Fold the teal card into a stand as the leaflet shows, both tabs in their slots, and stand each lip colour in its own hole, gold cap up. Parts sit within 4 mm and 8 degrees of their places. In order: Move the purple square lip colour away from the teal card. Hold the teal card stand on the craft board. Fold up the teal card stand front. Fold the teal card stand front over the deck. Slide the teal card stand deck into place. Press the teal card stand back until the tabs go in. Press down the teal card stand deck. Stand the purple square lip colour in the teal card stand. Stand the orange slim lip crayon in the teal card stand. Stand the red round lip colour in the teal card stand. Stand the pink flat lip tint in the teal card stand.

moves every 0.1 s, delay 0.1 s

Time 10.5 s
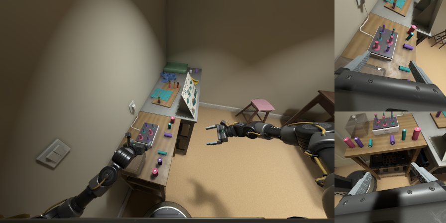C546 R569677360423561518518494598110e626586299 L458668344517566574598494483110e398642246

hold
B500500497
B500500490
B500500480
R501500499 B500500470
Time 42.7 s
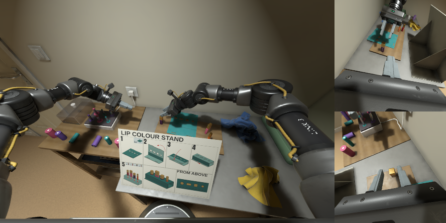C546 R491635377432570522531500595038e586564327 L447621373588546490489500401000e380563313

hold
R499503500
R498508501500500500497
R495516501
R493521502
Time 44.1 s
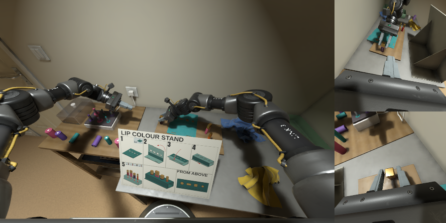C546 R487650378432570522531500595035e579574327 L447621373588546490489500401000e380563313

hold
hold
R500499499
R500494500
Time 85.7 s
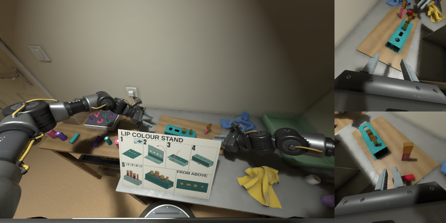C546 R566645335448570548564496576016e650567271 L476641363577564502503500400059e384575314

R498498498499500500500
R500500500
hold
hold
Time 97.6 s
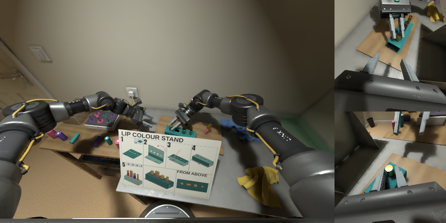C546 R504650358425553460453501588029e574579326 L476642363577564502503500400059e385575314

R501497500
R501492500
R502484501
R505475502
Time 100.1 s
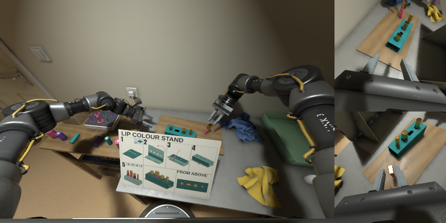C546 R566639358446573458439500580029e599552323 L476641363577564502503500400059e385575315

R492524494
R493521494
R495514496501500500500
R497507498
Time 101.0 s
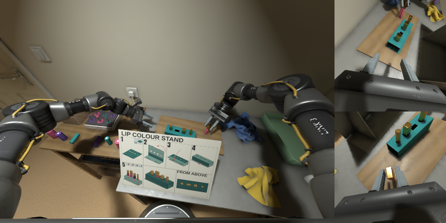C546 R563648355446573459439500579026e599558323 L476641363577564502503500400059e385575314

hold
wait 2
R500499499
R500494499500501500500
R500486500500502500500
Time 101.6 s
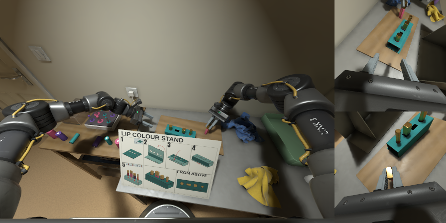C546 R563647355446573459439500579014e600557323 L476642363577564502503500400059e385575314

R500473501500503500500
R498463501500505500500
R489458500500510500500
R478458499500514500500
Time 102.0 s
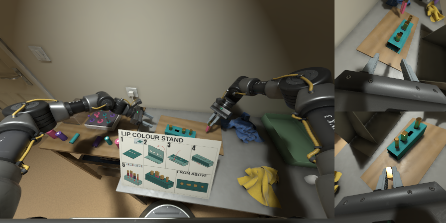C546 R562636356443573462445500583014e607548319 L476642363577564502503500400059e385575314

R470469499500517501500
R464483499500519501500
R461494500499520501500
R460498500500520501500
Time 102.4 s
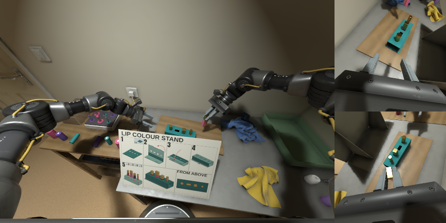C546 R549624355436573478467500595014e618549313 L476641363577564502503500400059e385575315

R460500500500520500500
R459500499500520500500e504511499
R459500499500520501500
R459500499501520501500
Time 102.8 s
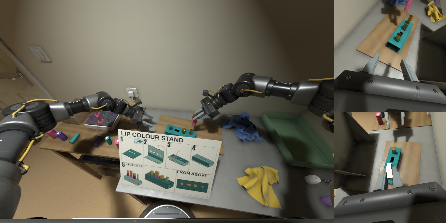C546 R532624355432573497496500600014e619554312 L476641363577564502503500400059e385575314

R461502500501519501500
R463507499500519501500
R472516500500516500500
R482524499500511500500
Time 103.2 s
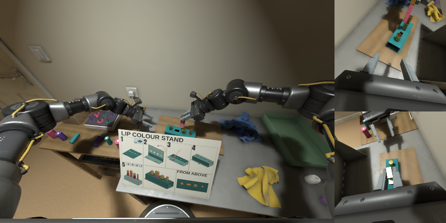C546 R516626355433573516523500597014e614559315 L476641363577564502503500400059e385575314

R491524500500506500500
R497517500500503500500
R500509500
hold
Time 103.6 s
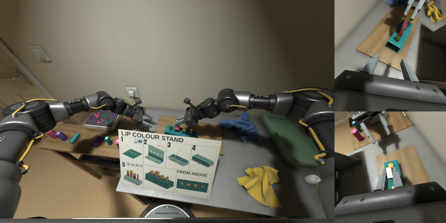C546 R513634355435573521531500595014e612565316 L476641363577564502503500400059e385575314

hold
hold
R501502500
R501504500
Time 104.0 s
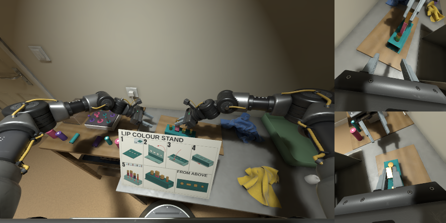C546 R513635355435573521531500595014e612565316 L476641363577564502503500400059e385575314

R500506500
R500507500
R500511500
R500515499
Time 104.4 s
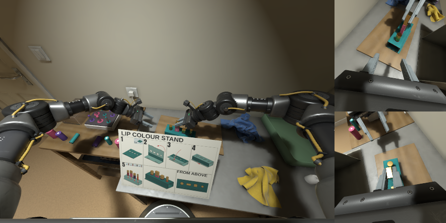C546 R513638356435573521531500595014e612567316 L476641363577564502503500400059e385575314

R500519499501500500500
R500519500
R500516500
R500510500
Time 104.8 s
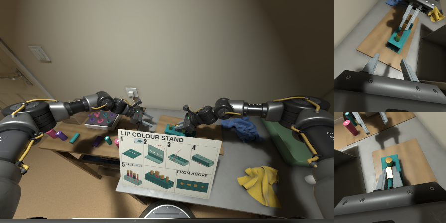C546 R513646356435573522531499595014e611572315 L476641363577564502503500400059e385575314

hold
hold
R500501499499500499510
R500501500499500499508
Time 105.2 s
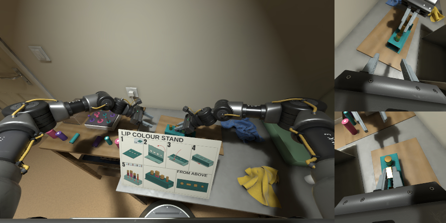C546 R513647356435573522531499595014e611573315 L476641363577564502503500400059e385575315

Re497497502
R500500500
R500499499
R501495499
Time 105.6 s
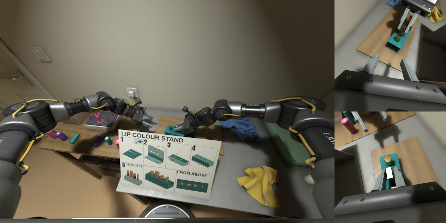C546 R513647355436573522531499595022e610573316 L476642363577564502503500400059e385575314

R503488499
R507478498
R511469496500500500517
R519462494
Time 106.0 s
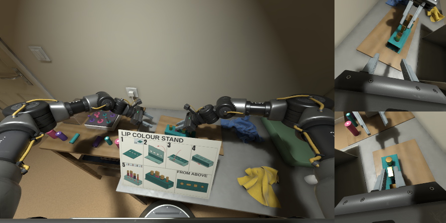C546 R516639354436573522531499595022e614567314 L476642363577564502503500400059e385575314

R525459492500500500533
R526462491
R523469492500499500511e521478485
R516478495e515483488 Le500499500
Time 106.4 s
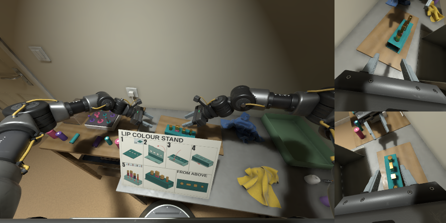C546 R526624351436573522531499595060e624557308 L476642363577564502503500400059e385575315

R510486497e510489493
R504495498e504496497
hold
R500500500
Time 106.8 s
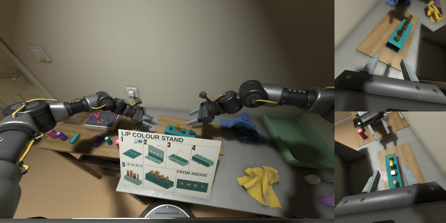C546 R528620350435573522531499595060e627554306 L476642363577564502503500400059e385575314

hold
hold
hold
hold
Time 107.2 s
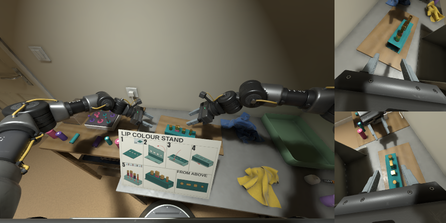C546 R528620350435573522531499595060e626554306 L476642363577564502503500400059e385575314

hold
hold
hold
hold
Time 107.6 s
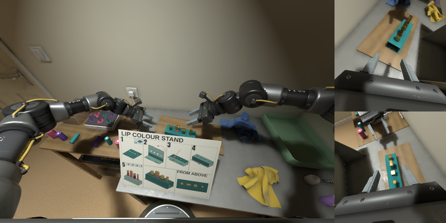C546 R528620350435573522531499595060e627554306 L476642363577564502503500400059e385575314

done
